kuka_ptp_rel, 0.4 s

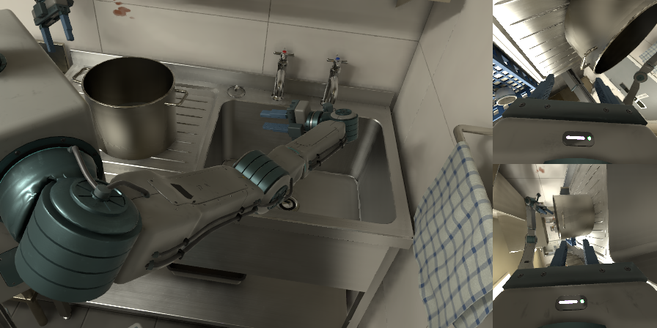R joints 57 -14 24 64 -103 -14, 670 114 478, -45 85 -28, 16 -23 -96, 30. L joints -10 82 59 124 -109 -3, 344 699 520, -13 -73 -67, 50 -63 59, 80. Torso joints 923. Camera 22 -548 1197, 48 54 -69, 79 -61 7

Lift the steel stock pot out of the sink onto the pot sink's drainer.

END
